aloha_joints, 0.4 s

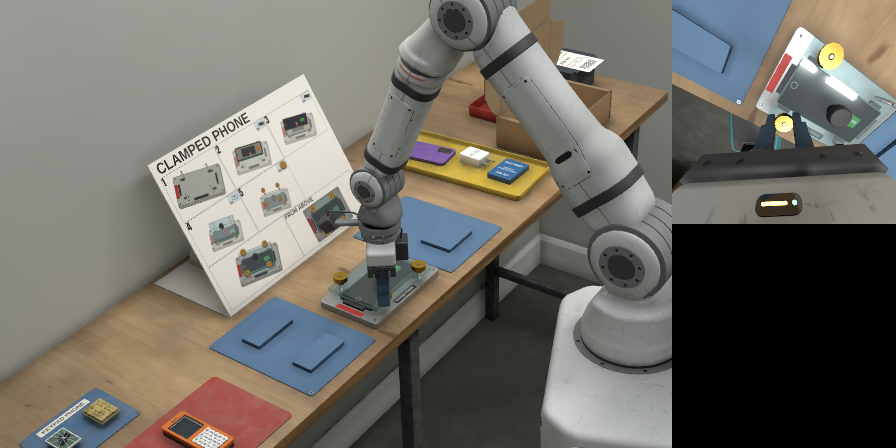R joints 21 36 121 0 23 146, 473 -160 44, 0 0 -100, 24 -97 0, 23. Torso joints 541. Base. Camera 68 1346 1175, 26 -81 -53, -96 -26 -7
[0.369, 0.624, 2.118, -0.005, 0.401, 2.540, 0.21, 0.541, 0.000, 0.000, 0.000]

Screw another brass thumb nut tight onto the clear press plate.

[0.369, 0.623, 2.121, -0.021, 0.393, 2.689, 0.31, 0.541, 0.000, 0.000, 0.000]
